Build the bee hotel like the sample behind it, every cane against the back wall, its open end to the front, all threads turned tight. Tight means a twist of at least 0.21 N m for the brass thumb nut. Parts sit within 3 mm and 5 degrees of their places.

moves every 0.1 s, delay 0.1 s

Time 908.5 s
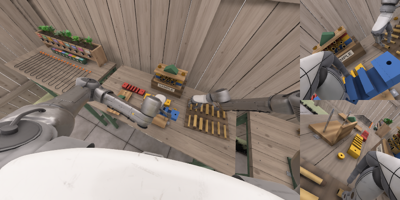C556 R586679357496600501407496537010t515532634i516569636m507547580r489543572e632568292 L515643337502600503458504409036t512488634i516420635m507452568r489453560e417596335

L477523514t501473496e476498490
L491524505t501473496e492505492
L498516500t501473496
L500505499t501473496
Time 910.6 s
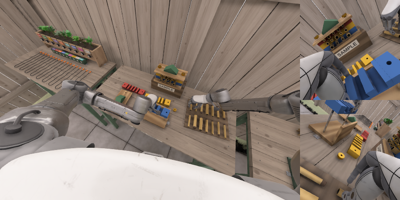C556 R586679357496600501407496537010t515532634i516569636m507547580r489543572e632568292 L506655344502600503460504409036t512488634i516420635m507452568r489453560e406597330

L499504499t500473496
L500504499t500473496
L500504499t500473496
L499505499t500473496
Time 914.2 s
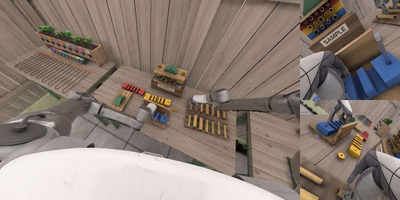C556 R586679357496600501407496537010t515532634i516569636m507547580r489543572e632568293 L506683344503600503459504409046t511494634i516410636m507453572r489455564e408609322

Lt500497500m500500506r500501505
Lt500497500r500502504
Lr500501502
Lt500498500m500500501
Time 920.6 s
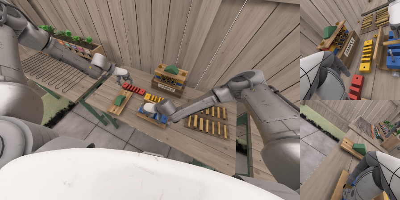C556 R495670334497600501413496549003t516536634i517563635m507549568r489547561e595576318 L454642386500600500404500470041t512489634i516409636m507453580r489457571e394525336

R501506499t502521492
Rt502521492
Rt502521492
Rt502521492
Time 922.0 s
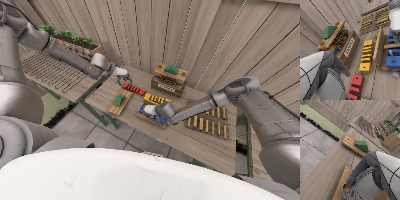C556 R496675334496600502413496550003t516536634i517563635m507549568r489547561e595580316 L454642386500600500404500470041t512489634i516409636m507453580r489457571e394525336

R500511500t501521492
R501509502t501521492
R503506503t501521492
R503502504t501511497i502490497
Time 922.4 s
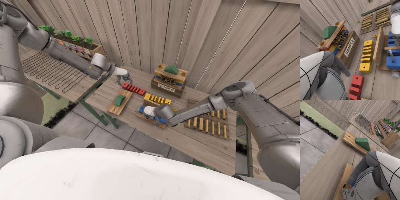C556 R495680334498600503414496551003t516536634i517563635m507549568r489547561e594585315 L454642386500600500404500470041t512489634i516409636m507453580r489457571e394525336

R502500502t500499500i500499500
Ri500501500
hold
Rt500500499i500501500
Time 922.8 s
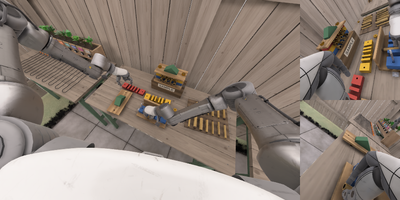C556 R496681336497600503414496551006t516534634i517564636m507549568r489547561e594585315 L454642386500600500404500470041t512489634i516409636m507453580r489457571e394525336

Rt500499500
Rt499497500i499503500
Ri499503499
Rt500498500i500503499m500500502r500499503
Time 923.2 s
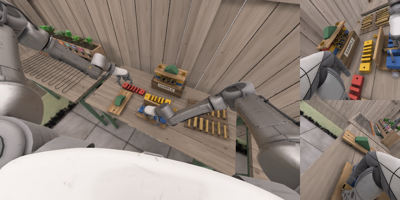C556 R496681336497600504414496551008t516533634i517565636m507549568r489547561e594585315 L454642386500600500404500470041t512489634i516409636m507453580r489457571e394525336

Rt500500501i500502500m500497505r500499505
Rt500501500m500500506r500499506
Rm500498506r500499506
Rm499500507r500499505
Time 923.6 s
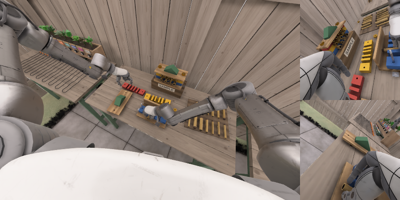C556 R496681336497600504414496551010t515532634i517569635m507547572r489545565e594585315 L454642386500600500404500470041t512489634i516409636m507453580r489457571e394525336

Rr500498504
Rm500501505
hold
Rr500500501
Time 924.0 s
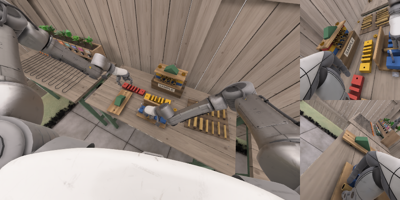C556 R496681336497600504414496551009t516532634i517569636m507547579r489543571e594585315 L454642386500600500404500470041t512489634i516409636m507453580r489457571e394525336

R500499499t500499500
hold
hold
hold
R500489498
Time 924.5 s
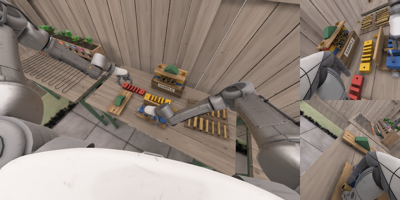C556 R496681336497600504414496551010t515532634i517569635m507547580r489543571e594585315 L454642386500600500404500470041t512489634i516409636m507453580r489457571e394525336

R500476498
R499459496e503465513
R502449493e505455514
R517448492e518451507
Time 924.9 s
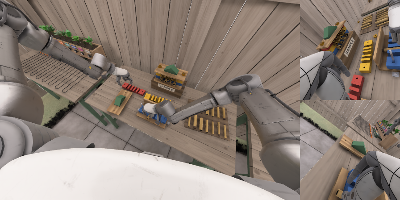C556 R495669335497600504414496551011t515531634i517569635m507547580r489543571e595578317 L454642386500600500404500470041t512489634i516409636m507453580r489457571e394525336

R535457492500499500500e533457495
R553474494e547467482
R564490495499498500500e553477472
R569498496499498500500e552482466
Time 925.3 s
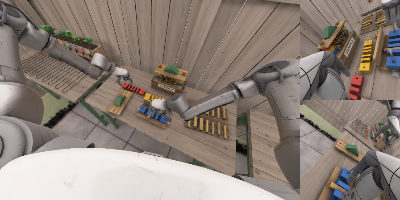C556 R511654333497600504414495550011t515531634i517569635m507547580r489543571e608561316 L454642386500600500404500470041t512489634i516409636m507453580r489457571e394525336

R569499496499498500500
R568500495499498500500
R567503493499498500500
R567505490499498500500
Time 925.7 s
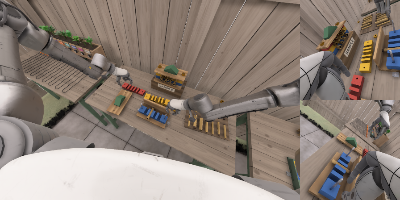C556 R539654331497600504412495548011t515531634i517569635m507547580r489543571e629554300 L453642386500600500404500470041t512489634i516409636m507453580r489457571e394525336

R566507487499497500500
R565510483500497500500
R563513480500497500500
R561515479499497499500
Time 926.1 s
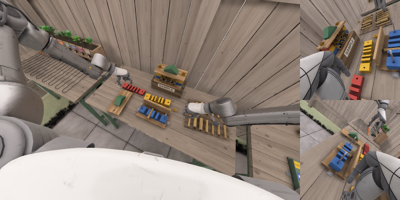C556 R566657325496600503410495544011t515531634i517569635m507547580r489543571e643551279 L453642386500600500404500470041t512489634i516409636m507453580r489457571e393525336

R560516478499496499500
R560516477499496500500
R558517477499497500500
R551524479499497500500
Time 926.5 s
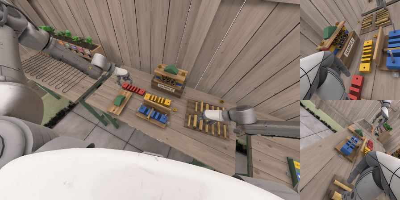C556 R591664317496600502408495539011t515531634i517569635m507547580r489543571e651552262 L453642386500600500404500470041t512489634i516409636m507453580r489457571e393525337

R541532483
R524533490500499499500
R509528496
R500516499
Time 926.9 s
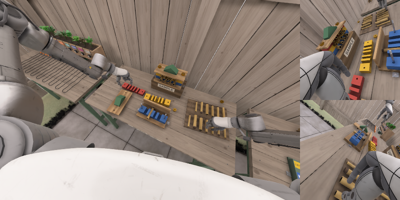C556 R605676311495600502407495537011t515531634i517569635m507547580r489543571e652558254 L453642387500600500404500470041t512489634i516409636m507453580r489457571e393525337

hold
hold
hold
R500499499
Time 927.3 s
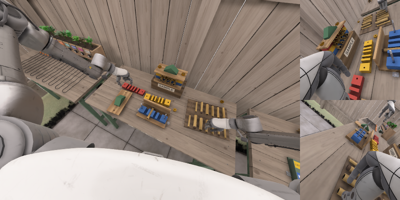C556 R606679311496600502407496537011t515531634i517569635m507547580r489543571e652562255 L453642386500600500404500470041t512489634i516409636m507453580r489457571e393525337

hold
hold
R499499500
hold
hold
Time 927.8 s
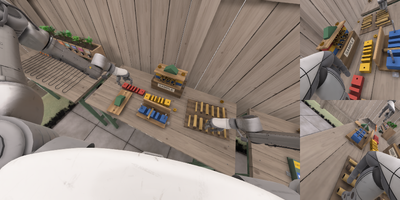C556 R606679311496600502407496537011t515531634i517569635m507547580r489543571e651562255 L453642387500600500404500470041t512489634i516409636m507453580r489457571e393525337

hold
R500507499
R501514498500499500500
R500518498
R500517498
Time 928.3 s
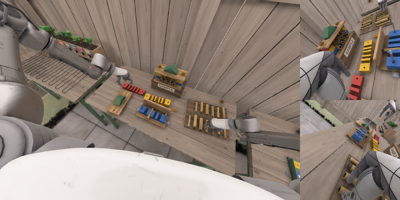C556 R606682311496600501407496536011t515531634i517569635m507547580r489543571e651564255 L453642387500600500404500470041t512489634i516409636m507453580r489457571e393525337

R499510498
hold
R499499499
Rt500501500i500498500
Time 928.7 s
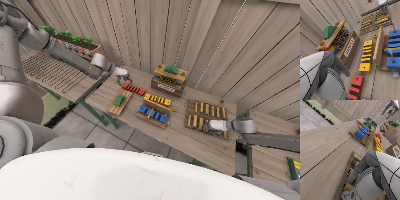C556 R606687311496600501407496536011t515531634i517569635m507547580r489543571e650568256 L453642387500600500404500470041t512489634i516409636m507453580r489457571e393525337

Rt500504500i500495500
hold
Rt501504500i501495500
Rt500504500i500498500
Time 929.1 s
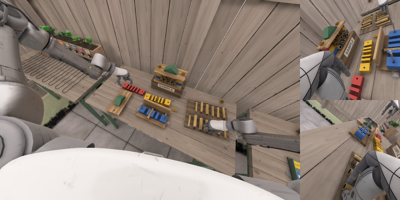C556 R606687310496600501407496536006t516534634i517565636m507547580r489543571e650568256 L453642387500600500404500470041t512489634i516409636m507453580r489457571e393525337

Rt500504499i501494498
Rt501512496i502487495m500500497r500500497
Rt502519493i504480492
Rt502521492i503480492m500500496r500500497
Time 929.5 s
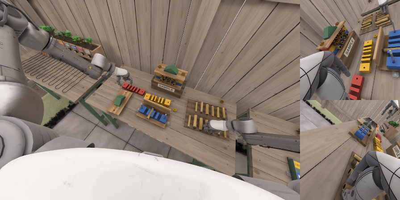C556 R606687311496600501407496536004t516535634i517563635m507547580r489543571e650568256 L453642387500600500404500470041t512489634i516409636m507453580r489457571e393525337

Rt502521493m500500497r500500497
Rt502520493m500500497r500500497
Rt502520493m500500497r500500497
Rt502520493m500500497r500500497
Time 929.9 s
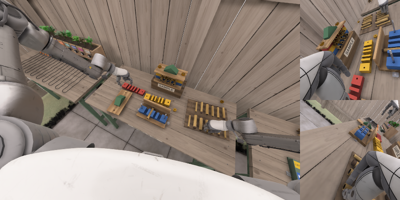C556 R606687310496600501407496536003t516536634i517562635m507548575r489543567e650568256 L453642387500600500404500470041t512489634i516409636m507453580r489457571e393525337

R500497500t502520493m500500497r500501497
R500489500t502520493m500500497r500501497
R498478500t502520493m500500497r500501497
R490466501t502520493m500500497r500501498
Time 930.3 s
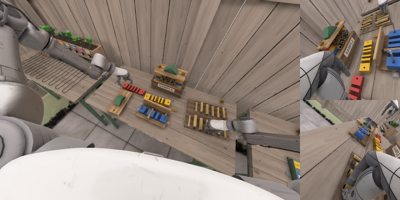C556 R606685311496600502407496536003t516536634i517562635m507548572r489544563e650567256 L453642387500600500404500470041t512489634i516409636m507453580r489457571e393525337

R479458503500501500500t502520493m500500497
R463462508500502500500t502520493m500501498r500502499
R450470512500503500500t502520493
R443476513500503501500t502520493
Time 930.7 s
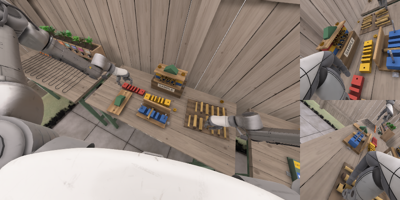C556 R598670313497600502407496538003t516536634i517562635m507548568r489546561e652556257 L453642387500600500404500470041t512489634i516409636m507453580r489457571e393525337

R443477514500503501500t502520493
R443478513500503501500t502520493
R442478513500503500500t502520493
R441480512500503500500t502520493
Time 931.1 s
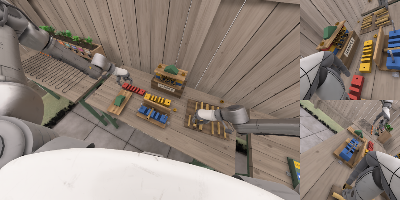C556 R575661319496600502409496542003t516536634i517562635m507549568r489547560e648552269 L453642386500600500404500470041t512489634i516409636m507453580r489457571e394525337

R440482511500503500500t502520493
R439485510500503501500t502520493
R438488509t502520493
R437492508501502500500t502520493e462509548
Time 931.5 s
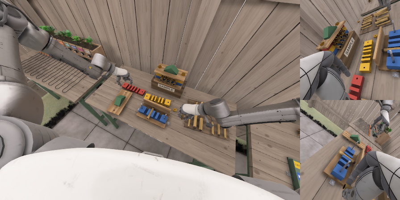C556 R550654324496600501411496546003t516536634i517562635m507549568r489547560e639552287 L453642386500600500404500470041t512489634i516409636m507453580r489457571e394525337

R437494507501502500500t502521493
R437496505t502521493
R439499505t502521493
R443511505501501500500t502520493e452524532
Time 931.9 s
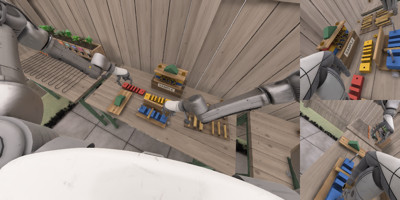C556 R524651327497600501412496548003t516536634i517562635m507549568r489547560e622555306 L454641386500600500404500470041t512489634i516409636m507453580r489457571e394524336

R451523504t502520493e456532523
R470538501501501501500t502520493e471541508
R489547500t502520493
R501544499t502520493
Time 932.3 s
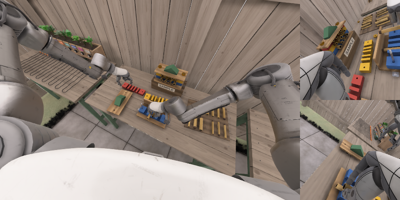C556 R504660329497600502413497549003t516536634i517563635m507549568r489547560e605567316 L454642386500600500404500470041t512489634i516409636m507453580r489457571e394525336

R503533498t502520493
R502518498t502520493
Rt502520493
Rt502520493
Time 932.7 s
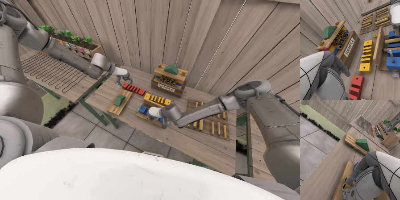C556 R503675329496600502413496549003t516536634i517563635m507549568r489547560e603581312 L454641386500600500404500470041t512489634i516409636m507453580r489457571e393525336

Rt502520493
Rt502520493
Rt502520493
R502499499t502520493
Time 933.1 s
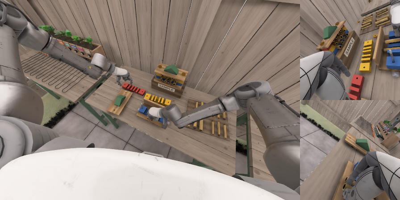C556 R504675329496600502413496549003t516536634i517563635m507549568r489547560e604581312 L454642386500600500404500470041t512489634i516409636m507453580r489457571e394525336

R502499499t502520493
Rt502520493
Rt502520493
Rt502520493
Rt502520493
R501501499499502500500t502520493
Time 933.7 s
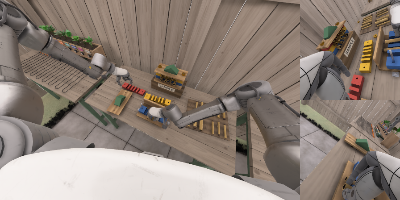C556 R504675329496600502413495549003t516536634i517563635m507549568r489547560e604581312 L454642386500600500404500470041t512489634i516409636m507453580r489457571e394525336

R501503500498504501500t502520493
R500506501498505501500t502520493
R501510500t502520492
R502511501t502520492
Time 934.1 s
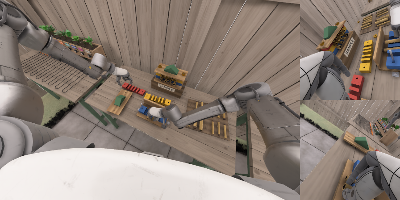C556 R504676330495600500415496553003t516536634i517563635m507549568r489547560e604583311 L454642386500600500404500470041t512489634i516409636m507453580r489457571e394525336

R503509504t502520492
R503504504t501511497i502490497
Rt500500501i500499500
Rt500499500i500501500
